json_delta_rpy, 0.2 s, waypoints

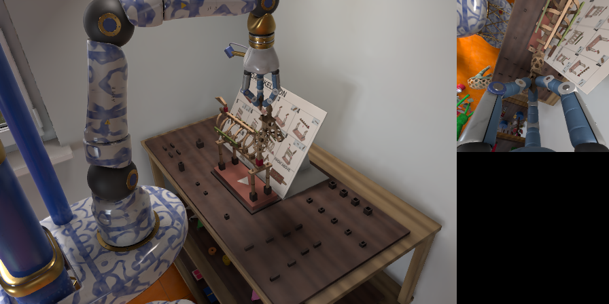R 457 -75 399, 2 5 -100, 98 -19 1, 10, tips 0 -12 145, 12 6 147, -11 7 146. Base. Camera -118 -703 833, 48 66 -57, 78 -62 -6

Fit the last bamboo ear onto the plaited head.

{"arm": {"position": {"x": 2.7, "y": -4.2, "z": -4.2}, "rotation": {"roll": 0.0, "pitch": -0.1, "yaw": 0.3}, "grip": 0.00, "thumb": {"thumb_x": 0.0, "thumb_y": 5.1, "thumb_z": -2.7}, "index": {"index_x": -10.1, "index_y": -3.5, "index_z": -4.5}, "middle": {"middle_x": 10.7, "middle_y": -3.7, "middle_z": -5.1}}, "base": {"forward": 0.0, "left": -0.1, "turn_left": 0.0}}
